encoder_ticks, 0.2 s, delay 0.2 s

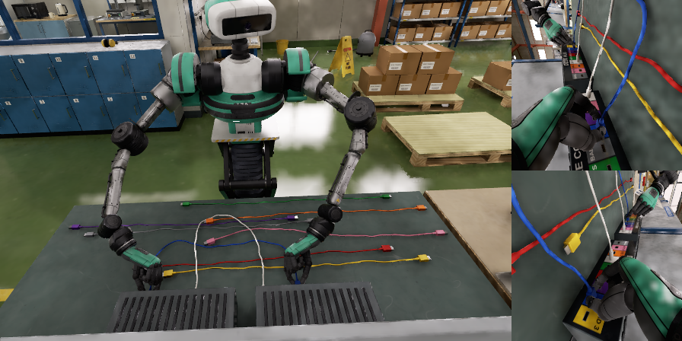R joints 51 43 -62 54 121 -42 -137, 627 -287 47, 70 1 -71, -9 99 -7, 3, tips 19 35 123, 17 60 125, 6 46 63, -10 44 56, -22 42 51. L joints 82 38 -123 73 46 11 -18, 609 149 45, 73 -2 -68, 0 100 -2, 4, tips 15 -35 123, 16 -62 125, 7 -45 62, -10 -43 56, -22 -42 51. Torso joints 336. Base. Camera 1079 38 795, -81 0 -59, 2 100 -3
2629,2541,1346,2665,3423,1565,493,3,19,35,123,17,60,125,6,46,63,-10,44,56,-22,42,51,2979,2483,646,2883,2567,2178,1842,4,15,-35,123,16,-62,125,7,-45,62,-10,-43,56,-22,-42,51,336,0,0,2048

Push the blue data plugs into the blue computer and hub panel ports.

2654,2512,1339,2617,3407,1547,475,0,17,62,111,21,32,112,6,46,63,-10,44,56,-21,41,51,2962,2471,661,2851,2575,2190,1848,0,16,-46,119,17,-50,121,7,-45,62,-10,-42,56,-21,-41,51,336,0,0,2048
